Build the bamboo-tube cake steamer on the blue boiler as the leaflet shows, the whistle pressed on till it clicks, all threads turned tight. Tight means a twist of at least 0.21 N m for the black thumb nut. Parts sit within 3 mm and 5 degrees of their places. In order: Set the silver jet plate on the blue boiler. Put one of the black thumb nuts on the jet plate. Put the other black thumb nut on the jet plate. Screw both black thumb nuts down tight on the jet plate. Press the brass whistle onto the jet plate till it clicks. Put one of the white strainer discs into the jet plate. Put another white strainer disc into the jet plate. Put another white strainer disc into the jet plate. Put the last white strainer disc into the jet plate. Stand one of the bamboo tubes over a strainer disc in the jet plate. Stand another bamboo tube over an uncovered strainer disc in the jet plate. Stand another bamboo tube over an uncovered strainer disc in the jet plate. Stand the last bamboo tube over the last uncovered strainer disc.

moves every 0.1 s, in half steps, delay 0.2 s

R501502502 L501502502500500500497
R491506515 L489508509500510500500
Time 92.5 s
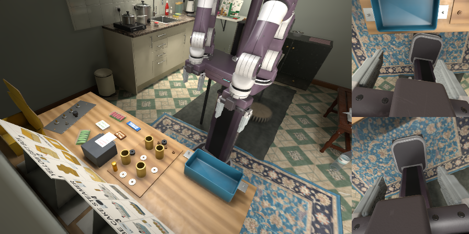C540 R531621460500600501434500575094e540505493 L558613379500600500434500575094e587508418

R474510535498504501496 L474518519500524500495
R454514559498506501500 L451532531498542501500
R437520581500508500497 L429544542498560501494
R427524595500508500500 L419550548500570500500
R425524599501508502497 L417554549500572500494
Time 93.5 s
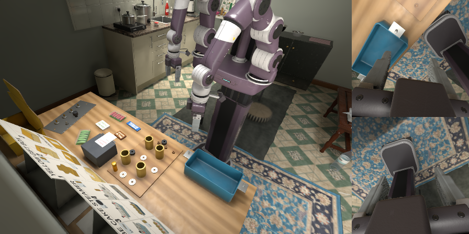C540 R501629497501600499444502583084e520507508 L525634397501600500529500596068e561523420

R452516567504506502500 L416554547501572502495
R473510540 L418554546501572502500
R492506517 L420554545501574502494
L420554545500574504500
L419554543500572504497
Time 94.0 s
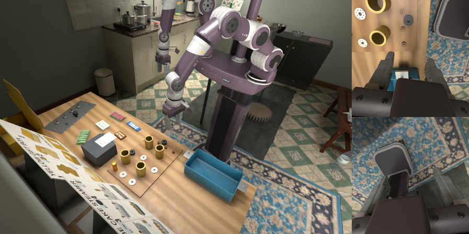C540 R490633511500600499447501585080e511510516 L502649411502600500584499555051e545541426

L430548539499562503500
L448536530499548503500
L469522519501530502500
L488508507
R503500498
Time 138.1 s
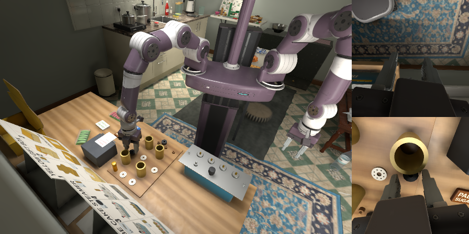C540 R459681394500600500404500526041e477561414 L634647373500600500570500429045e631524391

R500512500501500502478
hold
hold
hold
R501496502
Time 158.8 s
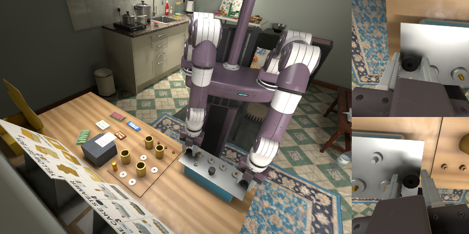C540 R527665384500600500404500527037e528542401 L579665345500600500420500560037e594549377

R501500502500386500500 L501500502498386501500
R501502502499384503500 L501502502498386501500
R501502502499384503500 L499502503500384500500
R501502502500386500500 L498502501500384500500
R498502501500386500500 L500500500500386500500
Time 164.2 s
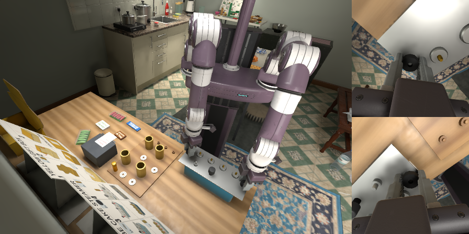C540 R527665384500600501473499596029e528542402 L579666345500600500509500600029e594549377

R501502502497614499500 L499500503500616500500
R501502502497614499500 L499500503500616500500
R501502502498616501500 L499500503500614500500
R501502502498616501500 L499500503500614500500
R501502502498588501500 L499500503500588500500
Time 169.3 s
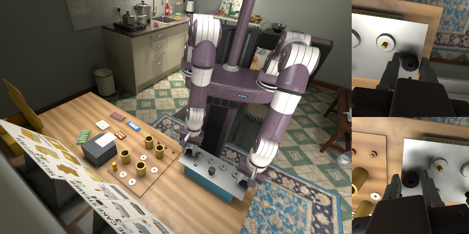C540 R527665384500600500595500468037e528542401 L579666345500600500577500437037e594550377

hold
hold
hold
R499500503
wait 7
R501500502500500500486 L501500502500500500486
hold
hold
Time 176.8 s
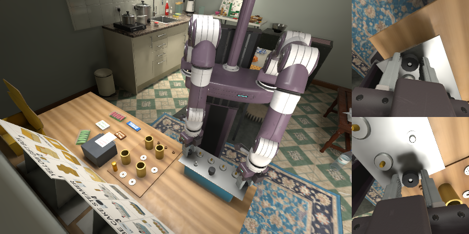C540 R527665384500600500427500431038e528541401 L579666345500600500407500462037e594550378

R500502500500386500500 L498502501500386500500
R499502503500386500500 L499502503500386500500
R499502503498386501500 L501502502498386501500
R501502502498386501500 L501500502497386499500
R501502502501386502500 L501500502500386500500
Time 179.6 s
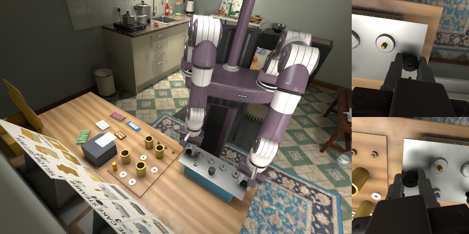C540 R527665384499600500595501468028e528541401 L579666345500600500577500436028e594550378

R501502502500514500494 L501502502500516500493
R501502502499558498500 L501502502500558500504
R499502503499598498500 L501502502500598500500
R499502503500612500500 L501502502500612500500
R499502503500614500500 L501502502500614500500
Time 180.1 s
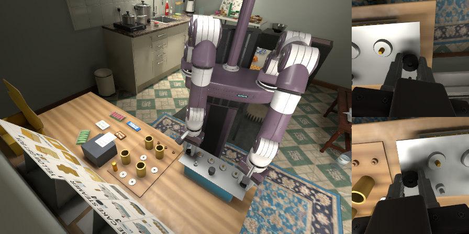C540 R527665384500600500581500441028e528541401 L579666345500600500554500416028e594550378

R499502503500614500500 L501502502500614500500
R499502503500614500500 L501502502500614500500
R499502503499616498500 L501502502500616500500
R499502503499616498500 L501502502500616500500
R500502504499614498500 L500502500500614500500
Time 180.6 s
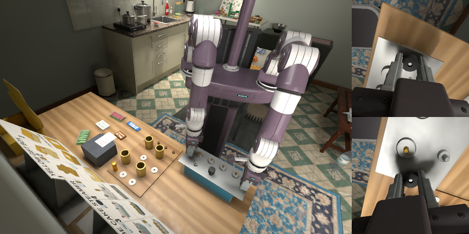C540 R527665384499600500485500401027e528541401 L579666345500600500450500413028e594550378

R500502504500614500500 L500502500500614500500
R500502504500614500500 L500502500500614500500
R500502504499614498500 L500502500500614500500
R500502504499616498500 L500502500498616501500
R500502504502616499500 L500502500498616501500
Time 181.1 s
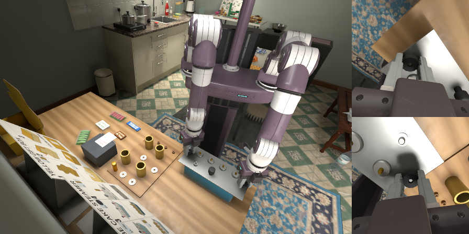C540 R527665384499600500405499469027e528542401 L579666345500600501400500505028e594550378

R501502506502614499500 L500502500498614501500
R501502506499614498500 L500502500500614500500
R501502506499614498500 L500502500500614500500
R501502506501614497500 L498502501498616501500
R503502505501614497500 L498502501498616501500
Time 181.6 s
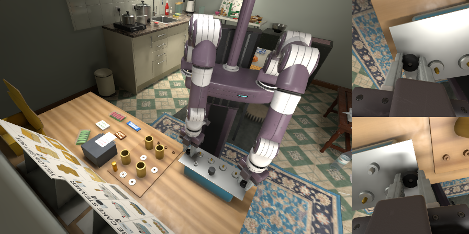C540 R527665384499600500429500571027e528542402 L579666345500600501459499591028e594550378

R503502505499616498500 L498502501498614501500
R502502503499616498500 L500502500498614501500
R502502503499614498500 L500502500498614501500
R502502503499614498500 L500502500498614501500
R502502503499614498500 L500502500498616501500
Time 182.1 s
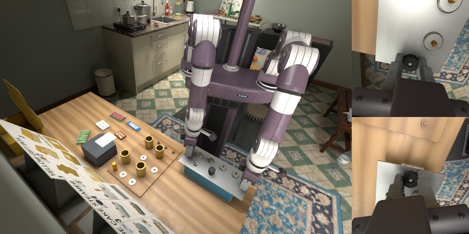C540 R527665384500600500531500595027e527542401 L579666345500600500563500578028e594550378

R502502503500614500500 L501502502498616501500
R502502503500600500500 L501502502498600501500
R501502502500556500500 L501502502500556500500
R501502502500518500500
L501502502500502500500
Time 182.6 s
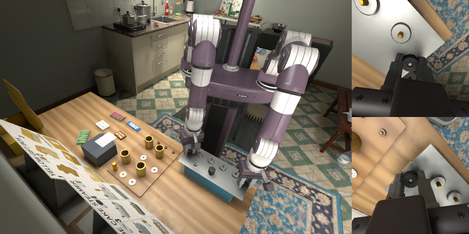C540 R527665384500600500597500526027e527542401 L579666345500600500599500489028e594550378

hold
hold
hold
R501500502500498500510 L501502502500500500510
L501502502500500500509
R501502502 L498502501498498501500
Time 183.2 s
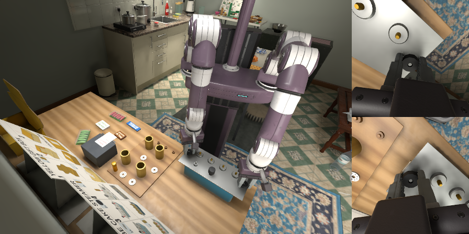C540 R527665384500600500597500523028e527542401 L579666345500600500599500486031e594551378

R501502502500466500500 L498500501498464501500
R501502502500420500500 L501500502500418500500
R501502502500394500500 L501502502500394500500
R499502503500388500500 L501502502500388500500
R499502503498388501500 L499500503500386500500
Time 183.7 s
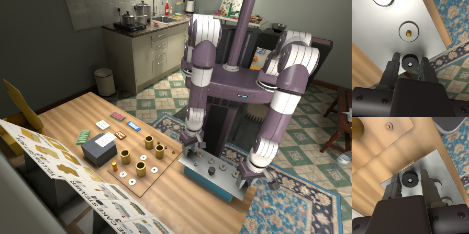C540 R527665384500600500581500559037e528542401 L579666345500600500596500527037e594550378

R501500502498388501500 L499500503500386500500
R501500502500388500500 L501502502500388500500
R500502500501388502500 L501502502500388500500
R499504503501388502500 L501502502500386500500
R499502503500388500500 L501502502500386500500
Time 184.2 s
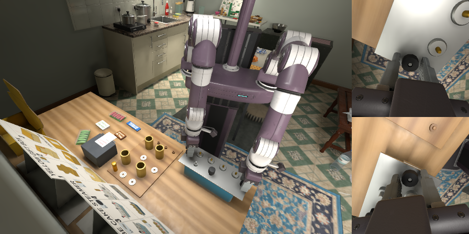C540 R527665384500600500486500599037e528541401 L579666345500600500521500598037e594550378

R501500502500388500500 L499502503500388500500
R500500500501388502500 L499500503500388500500
R500502500501388502500 L501500502501386502500
R501502502500388500500 L500502500501386502500
R501502502500388500500 L500502500500386500500
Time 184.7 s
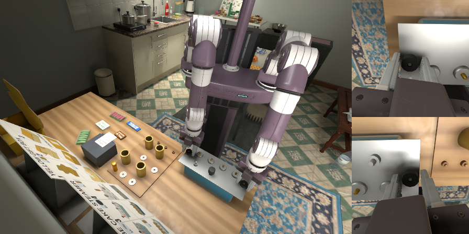C540 R527665384500600500406500534037e528541401 L579666345500600500423500564037e594550378

R499502503500388500500 L499500503500388500500
R499502503500388500500 L499500503500422500500
R501502502500388500500 L501502502500468500500
R501502502499388503500
R501502502499388503500
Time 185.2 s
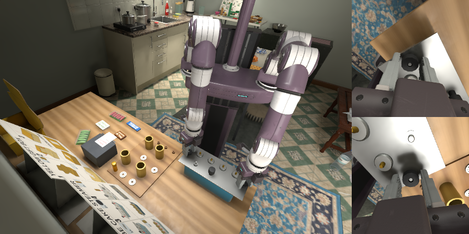C540 R527665384500600500425500434037e527541400 L579666345500600500402500480037e594550378

R501502502500422500500
R499502503500468500500
hold
hold
hold
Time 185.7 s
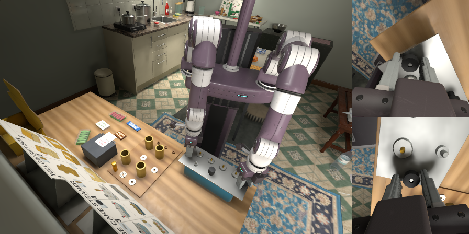C540 R527665384500600500484500401037e527541400 L579666345500600500402500480037e594551378

hold
R500500500
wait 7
R502500503
hold
hold
hold
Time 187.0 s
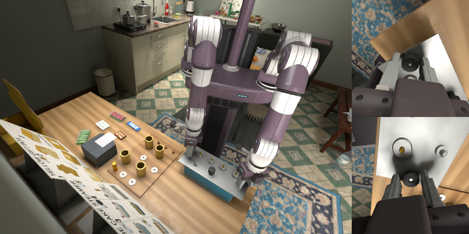C540 R527665384500600500483500401037e528541400 L579666345500600500402500480037e594551378

R498502501500500500486 L498500501500500500486
hold
hold
R500502504 L501502502
R500502504500518500500 L501502502498516501493
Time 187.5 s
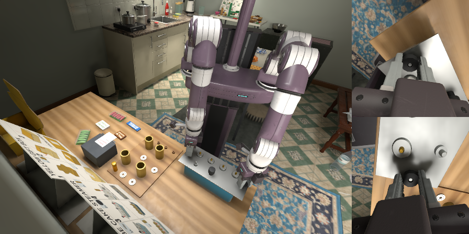C540 R527665384500600500483500401029e527541400 L579666345500600501402500480029e594551378

R500502504500564500492 L501502502498554501500
R500502504500600500500 L501502502500584500500
R500502504499612498500 L501502502500594500500
R500502504499616498500 L501502502500596500500
R500502504500616500500 L501502502500598500500
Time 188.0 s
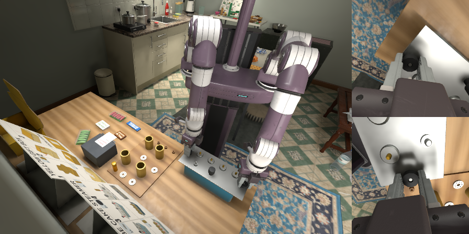C540 R527665384500600500435500424029e528541400 L579666345500600500403500525028e594551378

R500502504502616499500 L501502502500598500500
R500502504502616499500 L501502502500598500500
R500502504500616500500 L501502502500598500500
R500502504499616498500 L501502502500596500500
R500502504499616498500 L501502502500596500500
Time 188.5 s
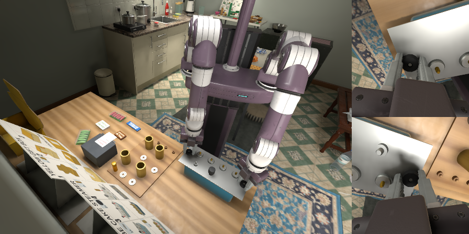C540 R527665384499600500403499523029e528541401 L579666345500600500463500593028e594551378

R500502504499614498500 L501502502500598500500
R500502504499614498500 L501502502500592500500
R500502504499616498500 L501502502500576500500
R500502504499608498500 L501502502500564500500
R500502504499586498500 L501502502500560500500
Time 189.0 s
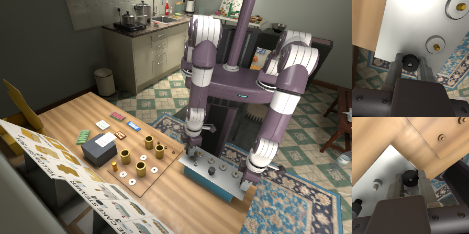C540 R527665384500600500486500599029e528541401 L579666345500600500554500584028e594551378

R500502504500568500500 L501502502500550500500
R500502504500560500500 L501502502500528500500
R500502504500550500500
R500502504500528500500
hold
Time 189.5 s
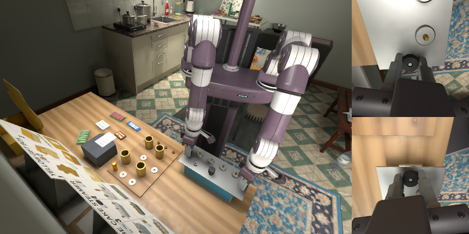C540 R527665384500600500549500587029e527541401 L579666345500600500579500561029e594551378

hold
R500502504500524500500 L499502503500526500500
R500502504500548500500 L499502503500548500500
R500502504500554500500 L501502502500556500500
R500502504500552500500 L501502502498552501500
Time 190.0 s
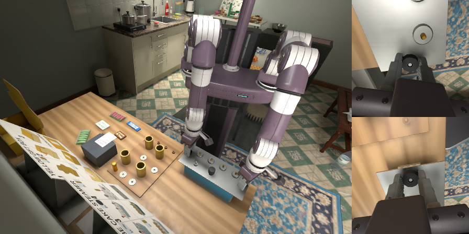C540 R527665384500600500567500575029e527541401 L579666345500600500589500546029e594551378

R500502504500532500500 L499502503498532501500
hold
R500502504500502500500 L499502503500502500500
hold
R500502504500502500510 L499502503500502500510
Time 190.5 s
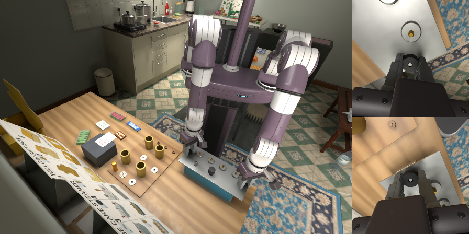C540 R527665384500600500582500557029e527541401 L579666345500600500597500523027e594551378

R500502504500500500508
L501500502500500500500
hold
R500502500500496500500 L500502500500494500500
R500502500500466500500 L500502500500466500500
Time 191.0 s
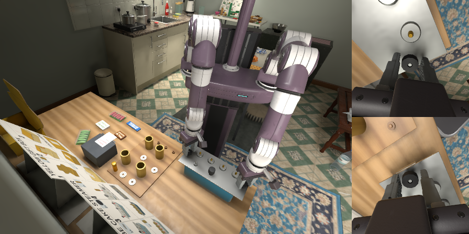C540 R527665385500600500583500556037e527541401 L579666345500600500597500523037e594551378

R501500502498434501500 L499502503500434500500
R501500502498420501500 L499502503500420500500
R501502502500418500500 L501500502500418500500
R499502503501418502500 L501500502500418500500
R498502501501424502500 L501502502500424500500
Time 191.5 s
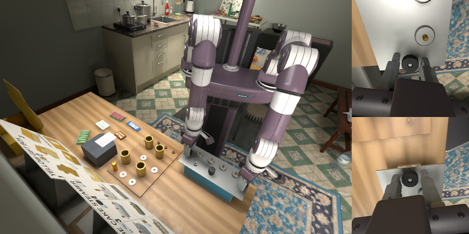C540 R527665385500600500539500592037e527541401 L579666345500600500569500572037e594551378

R501502502500454500500 L501502502500454500500
L500502500500484500500
R501502502500498500500
L499500503
hold
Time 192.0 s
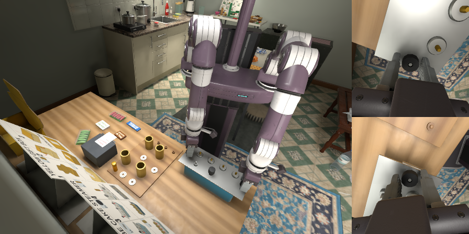C540 R527665385500600500503500600037e528541401 L579666345500600500538500592037e594551378

hold
hold
hold
L501502502
R499500503
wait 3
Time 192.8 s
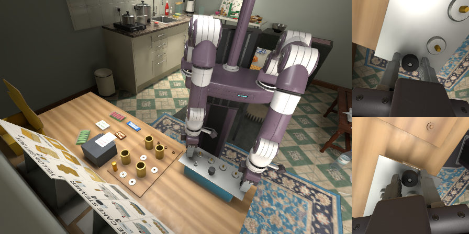C540 R527665385500600500503500600037e528541401 L579666345500600500539500592037e594551378

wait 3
R501500502
hold
hold
R499502503500500500486 L501502502500500500486
hold
R500502504
hold
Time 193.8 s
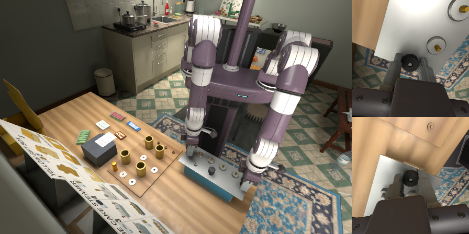C540 R527664384500600500503500600029e528541401 L579666345500600500539500592028e594551378

R500502504500500500493
R500502504500508500504 L499500503500508500493
R500502504500518500500 L499500503500518500504
R500502504500534500500 L499500503500534500500
R500502504500550500500 L501502502498550501500
R500502504500556500500 L501502502498556501500
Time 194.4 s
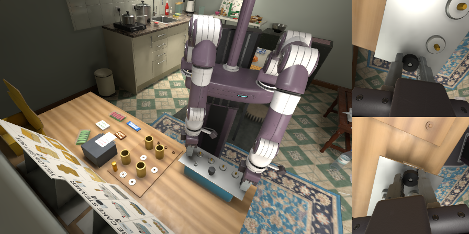C540 R527664384500600500509500600029e528541401 L579666345500600500545500590028e594551378

R500502504500558500500 L501502502500560500500
R500502504500544500500 L499502503500546500500
R500502504500520500500 L499502503500522500500
hold
hold
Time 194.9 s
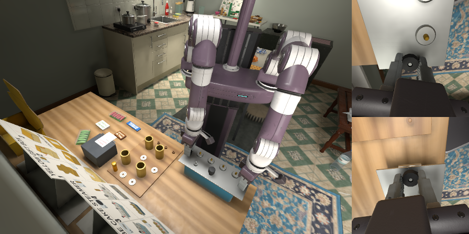C540 R527664384500600500554500584029e528541401 L579666345500600500580500560029e594551378

R500502504500500500510 L499502503500502500510
R500502504500500500509 L499502503500502500508
hold
hold
R500502500500492500500 L500500500500492500500
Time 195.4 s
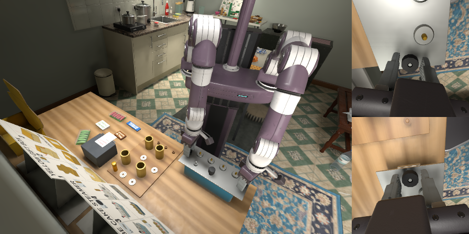C540 R527665385500600500556500583038e528541401 L579666345500600500582500558036e594551378

R500502500500466500500 L500500500500466500500
R501502502500440500500 L501502502500440500500
R501502502500430500500 L501502502500428500500
R501502502500434500500 L501500502500434500500
R499502503500460500500 L501500502500462500500
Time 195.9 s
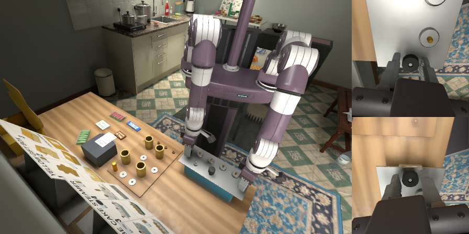C540 R527665385500600500533500594038e528541401 L579666345500600500565500576036e594551378

hold
L499502503
hold
hold
Re504492514
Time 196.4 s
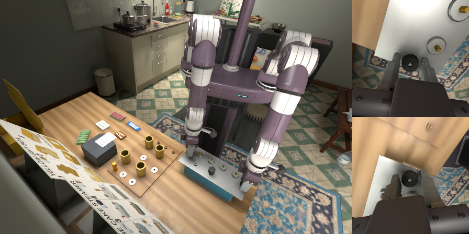C540 R527665385500600500503500600038e527541401 L579666345500600500539500592036e594551378

R501500502
hold
hold
hold
hold
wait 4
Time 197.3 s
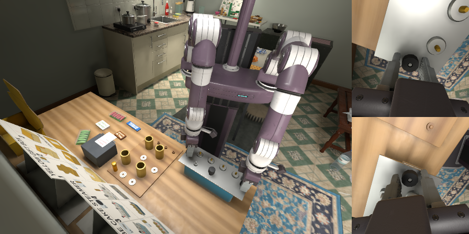C540 R527664385500600500503500600038e527541402 L579666345500600500539500592036e594551378

hold
hold
R501500502500500500485 L501502502500500500486
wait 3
R500502504500502500492 L501502502500500500493
R500502504500512500500
R500502504500526500500
R500502504500542500500
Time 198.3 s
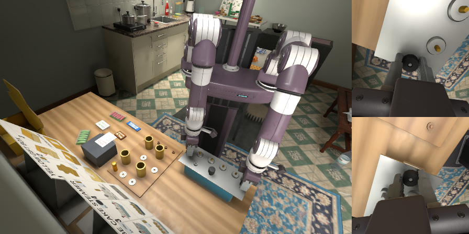C540 R527664384500600500503500600029e528541402 L579666345500600501539500592029e594551378

R499502503500554500500
R499502503500560500500
R499502503500554500500
R499502503500532500500
hold
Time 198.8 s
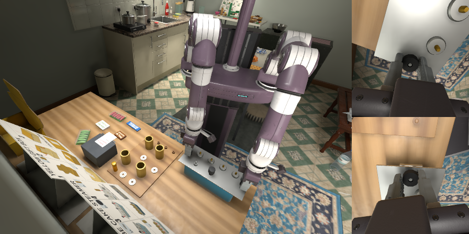C540 R527664385500600500548500588029e528541402 L579666345500600501539500592029e594551378

hold
R499502503500502500510 L501502502499498498510
R499502503500500500508 L501502502497498499508
hold
R501500502 L501500502500500500500
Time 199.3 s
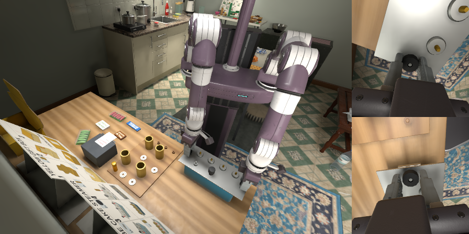C540 R527664385500600500556500583039e528541402 L579666345500600500539500592034e594551378

R501500502500494500500
R501502502500466500500
R501502502500440500500
R501502502500430500500
R501502502500434500500
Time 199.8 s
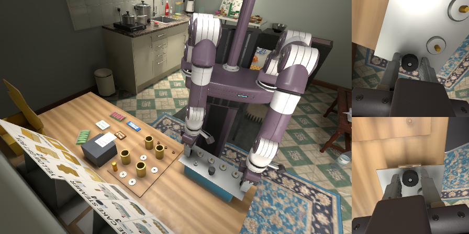C540 R527664385500600500545500589037e527541402 L579666345500600500539500592037e594551378

R499502503500462500500
R498502501500488500500
hold
R501500502
hold
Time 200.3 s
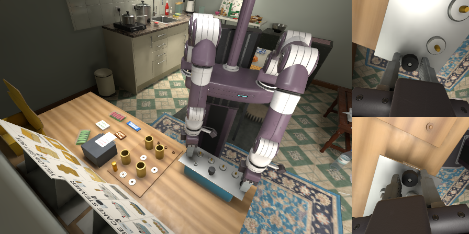C540 R527664385500600500502500600037e527541402 L579666345500600500539500592037e594551378

hold
hold
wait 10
R499500503498500501486 L500502500500500500486
hold
R501502502500500500500
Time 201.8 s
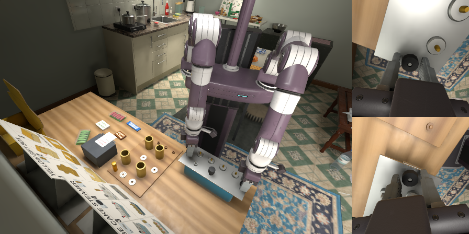C540 R527664385500600500503500600037e527541402 L579666345500600500539500592037e594551378

hold
R502502503500504500500 L501502502500500500492
R502502503500514500494
R500502504500530500500
R499502503500546500500
